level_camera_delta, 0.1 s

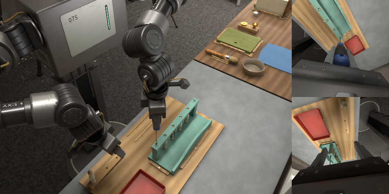R -127 719 442, 19 95 25, -79 0 61, 84. L 20 646 496, 1 100 0, 5 0 -100, 32. Base. Camera 925, -1 74 67, 100 2 0

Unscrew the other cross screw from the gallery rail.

R501500500500500500500 L501503501501500499468 B500500500
